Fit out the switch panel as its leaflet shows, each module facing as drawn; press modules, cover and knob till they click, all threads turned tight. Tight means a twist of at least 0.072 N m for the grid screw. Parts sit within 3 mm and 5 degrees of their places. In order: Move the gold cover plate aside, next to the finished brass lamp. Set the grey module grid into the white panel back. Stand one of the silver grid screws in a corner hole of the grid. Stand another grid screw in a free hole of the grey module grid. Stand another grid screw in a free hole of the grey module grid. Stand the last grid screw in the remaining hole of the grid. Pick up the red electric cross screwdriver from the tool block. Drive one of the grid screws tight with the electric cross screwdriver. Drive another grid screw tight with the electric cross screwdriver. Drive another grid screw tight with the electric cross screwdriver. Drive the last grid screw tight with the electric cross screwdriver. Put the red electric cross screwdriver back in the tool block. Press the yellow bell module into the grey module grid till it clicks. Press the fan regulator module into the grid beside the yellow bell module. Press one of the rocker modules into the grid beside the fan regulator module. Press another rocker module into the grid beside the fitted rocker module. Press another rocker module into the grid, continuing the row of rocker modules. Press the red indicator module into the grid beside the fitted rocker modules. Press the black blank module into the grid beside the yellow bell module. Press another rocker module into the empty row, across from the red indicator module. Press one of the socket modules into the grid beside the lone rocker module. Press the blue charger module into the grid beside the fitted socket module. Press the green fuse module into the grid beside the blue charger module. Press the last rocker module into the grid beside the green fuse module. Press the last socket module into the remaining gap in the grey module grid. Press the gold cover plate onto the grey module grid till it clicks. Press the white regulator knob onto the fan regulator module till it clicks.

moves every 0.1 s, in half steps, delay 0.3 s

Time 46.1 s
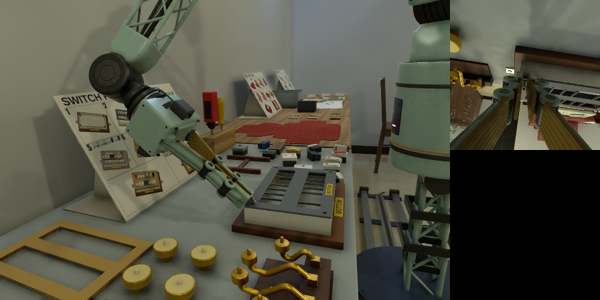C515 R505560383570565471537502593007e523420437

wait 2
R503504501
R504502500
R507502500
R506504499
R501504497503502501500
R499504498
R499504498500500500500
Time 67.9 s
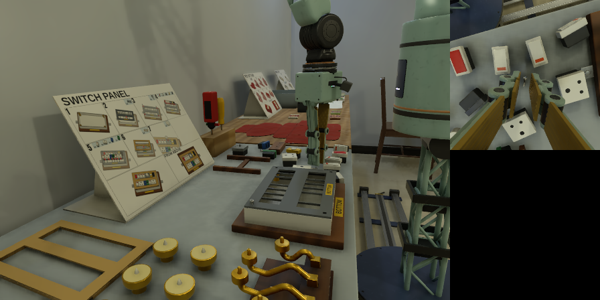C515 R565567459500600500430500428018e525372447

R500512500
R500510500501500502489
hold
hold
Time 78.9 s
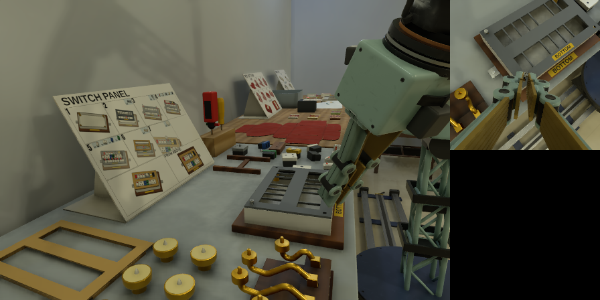C515 R544553364481586547592499540008e587374365

R501502502498500501500
hold
hold
hold
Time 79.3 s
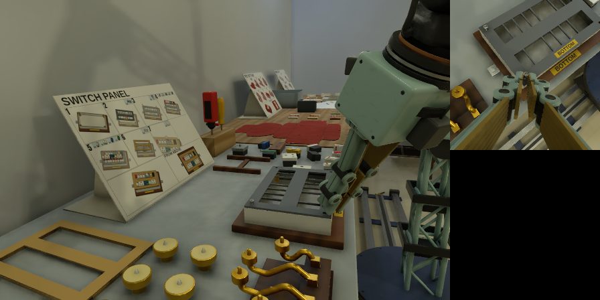C515 R544555364480586546592499540008e587374365

R498504501
R498510501
R500512500
R500510500
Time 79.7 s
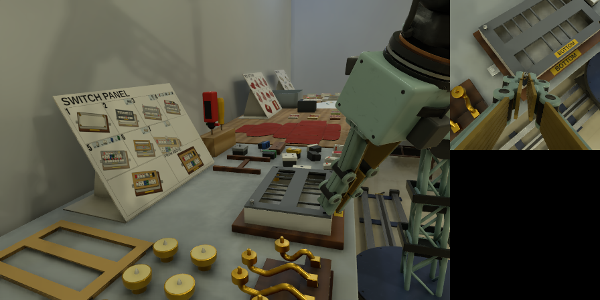C515 R544555364480586546592500540008e587374365

R500510500
R500512500
R500510500
R500500500
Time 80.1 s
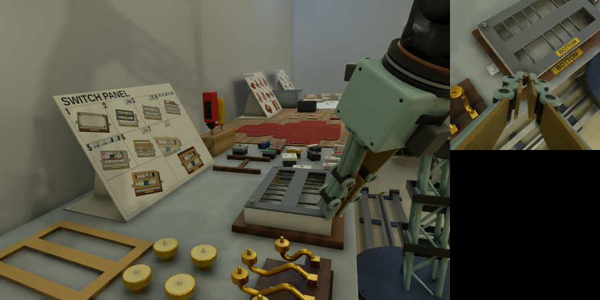C515 R544557364480586546592500540008e587376364

hold
hold
hold
hold
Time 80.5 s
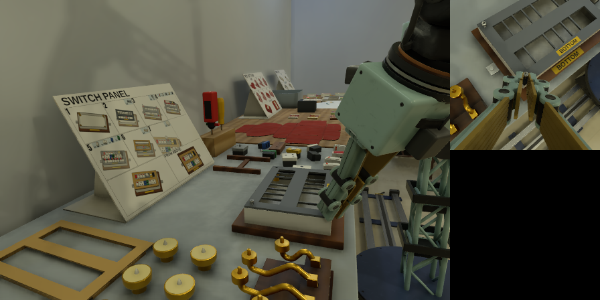C515 R544558364480586546592500540008e587377364

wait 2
R499498498
hold
R499500498
R499504498
R500506500
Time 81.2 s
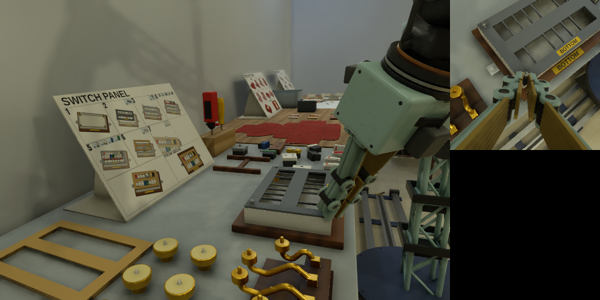C515 R544558364480586546592500540008e587376364

R500506500
R500504500
hold
hold
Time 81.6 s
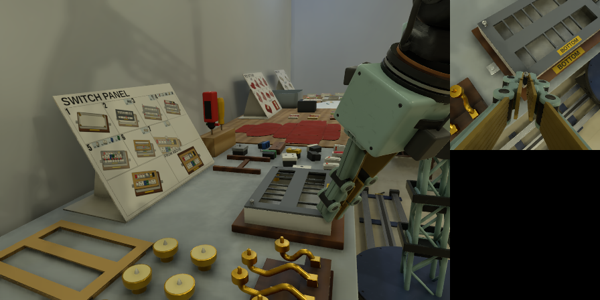C515 R544559364480586546592500540008e586377364

R500500500500500500511
hold
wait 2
R500498500
R500488500
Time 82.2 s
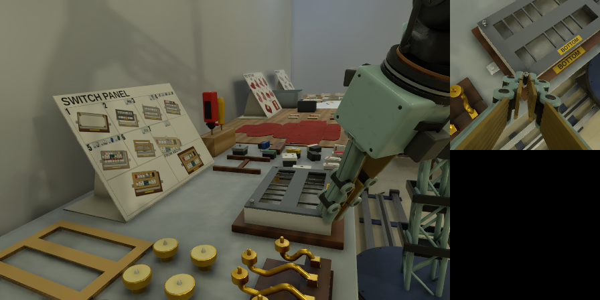C515 R544559364480586546592500540018e586377364

R500474500
R500458500
R500450500
R501458502
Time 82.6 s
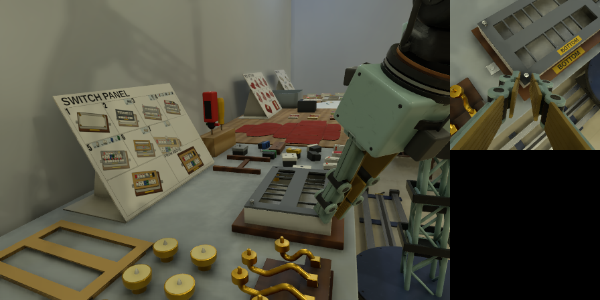C515 R544557364480586546592500540019e587375365

R500472500
R500488500
hold
hold
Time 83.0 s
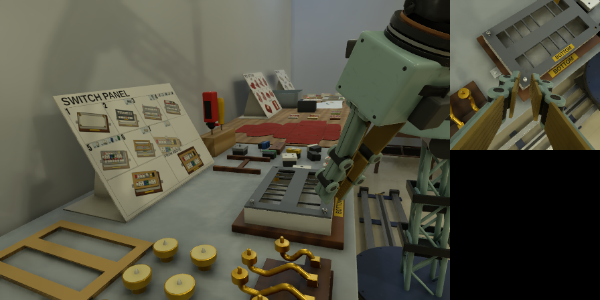C515 R544549364479587545591501540019e588368367

hold
B500499500
B500494500
B500487500
